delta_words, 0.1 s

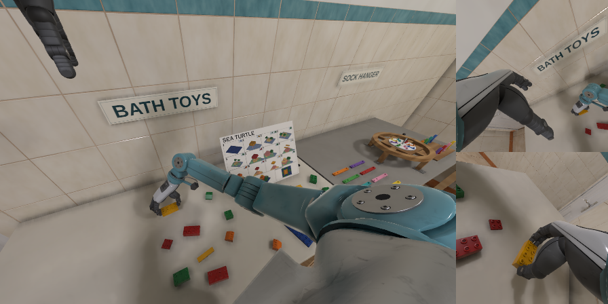R -243 568 354, 0 100 0, -87 0 -50, 57, tips 15 12 125, 23 84 126, 7 84 125. L -246 36 266, 0 100 0, 63 0 -77, 96, tips 15 12 123, 21 -106 124, 4 -106 125. Base. Camera 634, 0 62 79, 100 0 0

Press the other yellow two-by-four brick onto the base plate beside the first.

R right 0 close 15t502537491i498479497m500480495 B497497500
